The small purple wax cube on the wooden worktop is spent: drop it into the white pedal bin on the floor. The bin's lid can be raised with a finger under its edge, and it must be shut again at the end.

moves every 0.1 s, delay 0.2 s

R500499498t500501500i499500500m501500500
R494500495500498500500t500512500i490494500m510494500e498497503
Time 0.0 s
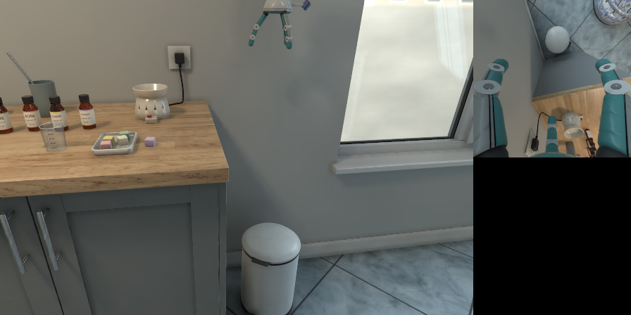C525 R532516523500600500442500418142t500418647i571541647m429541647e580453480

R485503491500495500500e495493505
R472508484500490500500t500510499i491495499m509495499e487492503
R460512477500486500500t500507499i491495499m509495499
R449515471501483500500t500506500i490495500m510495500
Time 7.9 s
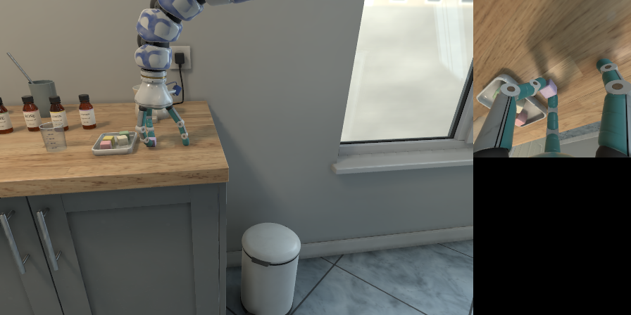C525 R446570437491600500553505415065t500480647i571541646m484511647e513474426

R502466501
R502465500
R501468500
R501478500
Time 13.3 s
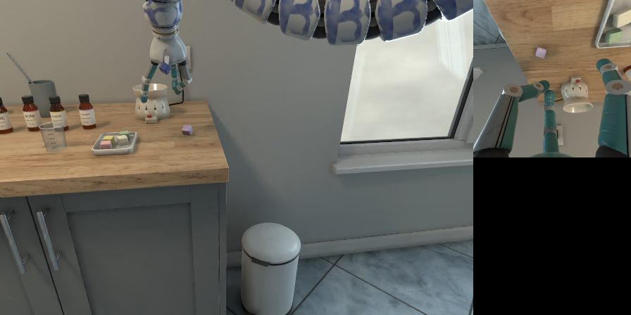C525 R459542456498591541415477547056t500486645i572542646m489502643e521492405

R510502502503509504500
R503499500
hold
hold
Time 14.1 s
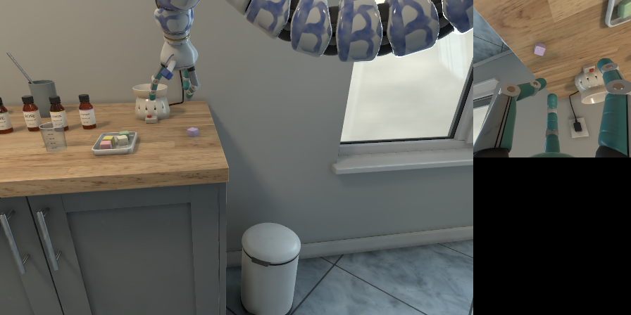C525 R463543457498590544425470559060t500469647i547527650m475515647e524496404

R495511504491518506500
R497512504491519506500i498499499
R499511503490520507500
R500511503490521506500
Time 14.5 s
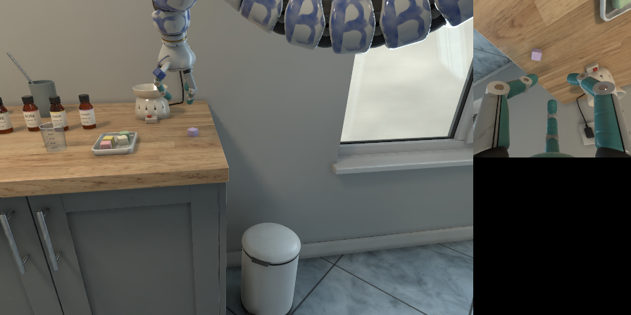C525 R461546458500593537437471572054t500465647i531518647m470517647e521493409

R501511502489521506500
R502511501490521506500
R504510501490520506500
R506510500490520506500
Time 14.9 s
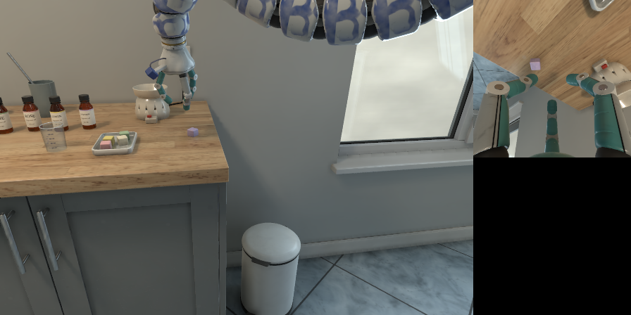C525 R461551459502597525460478589053t500465647i530517647m470517647e521490416

R507510499489520506500
R508510498489521505500
R509510497489521505500
R509512497490520504500
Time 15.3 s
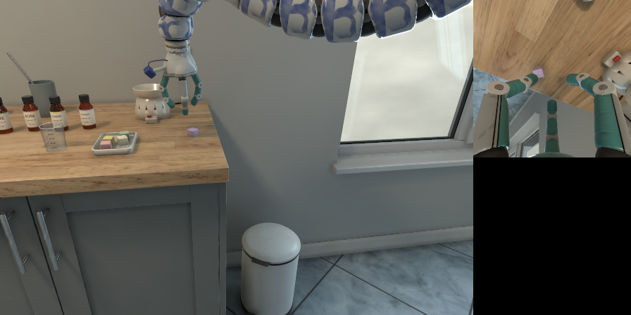C525 R463554459500599515480485597053t500465647i530517647m470517647e524491423

R508520498492516504500
R506528499494511503500
R503531498
R502528499
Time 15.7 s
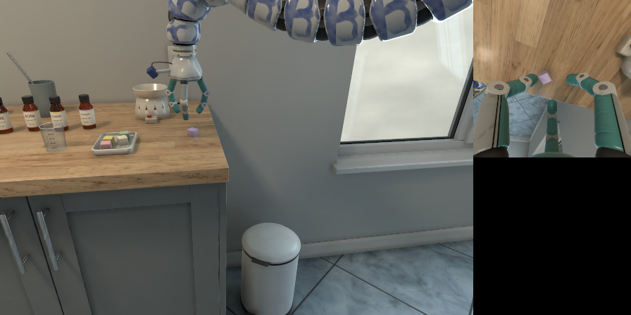C525 R466561459497600504502496600053t500465647i530517647m470517647e527495428

R500523498
R500519499
R501513498
hold
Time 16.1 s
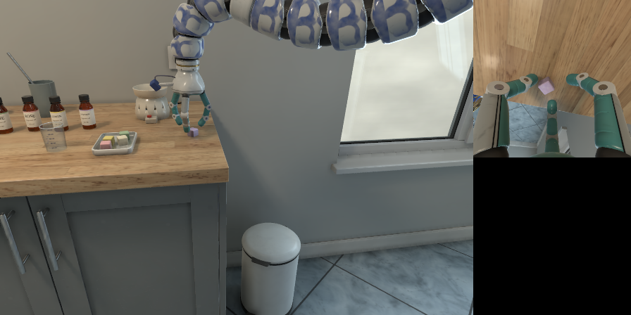C525 R466568459497600503504497600053t500465647i530517646m470517647e528498429

hold
hold
R500499499t500511500i511506500m509495500
Rt500515500i517510502m509495501
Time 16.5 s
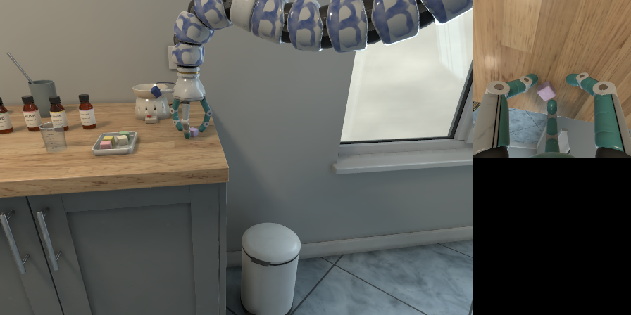C525 R466571458497600503504497600053t500465647i530517646m470517647e528499429

Rt500513500i517510501m509495501
Ri516509500m508495500
Ri513508499
Ri511506499m506496498
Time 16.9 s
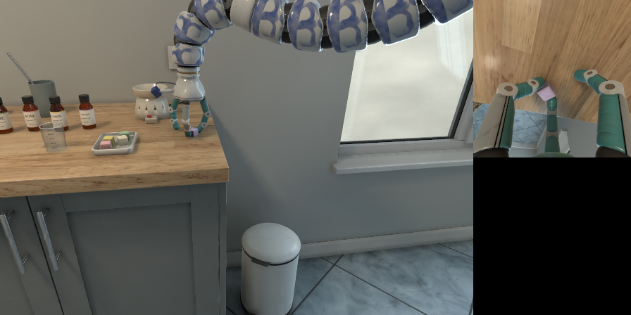C525 R466571459497600503504497600050t500480647i548528648m480512648e528499429

Rt500503499i508505500m508495497
Rt500504498i506504500m509493496
Rt500505497i506503500m510492495
Rt500506496i506503500m509490494
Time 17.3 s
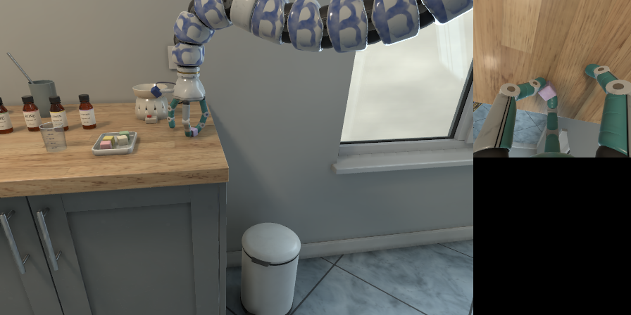C525 R466571459497600503504497600057t500479647i560535647m483511647e528499429

Rt500508496i506503499m507489494
hold
hold
R500491499
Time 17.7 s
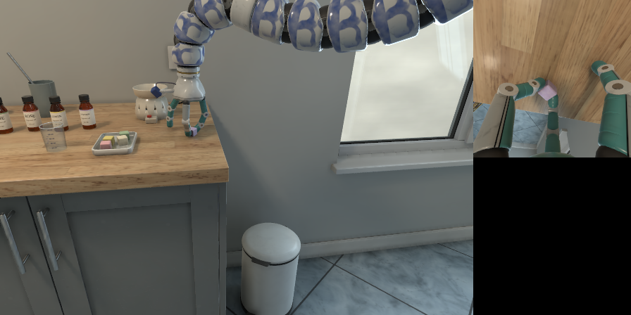C525 R466571459497600503504497600062t500479646i567539647m485511646e528499429

R500483499
R501473498
R501468497
R501467497
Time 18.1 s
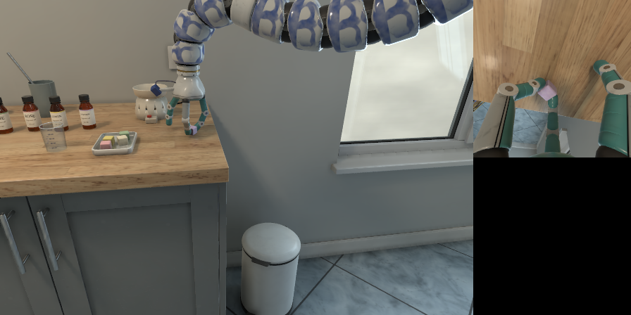C525 R466568459496600503504497600063t500479646i568539647m485511646e529498429

R500468498
R500477499
hold
hold
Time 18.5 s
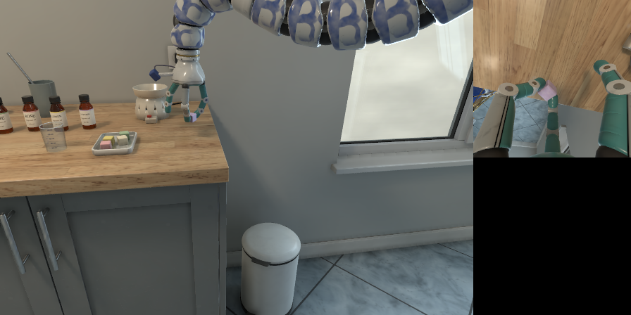C525 R466557458496600503504497600063t500479646i568539647m485511646e528494428

R500498499500500499500
hold
hold
hold
